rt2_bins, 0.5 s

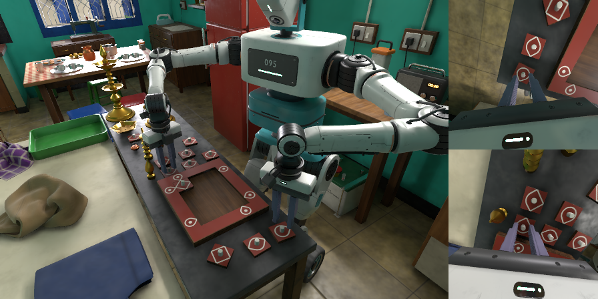R 478 -202 29, 0 0 -100, -100 3 0, 30. L 421 271 54, 0 0 -100, 21 -98 0, 30. Base. Camera 885 550 634, -57 -62 -55, -71 70 -5

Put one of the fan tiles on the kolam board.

0 128 128 126 128 128 128 237 128 128 128 128 128 128 195 128 128 128
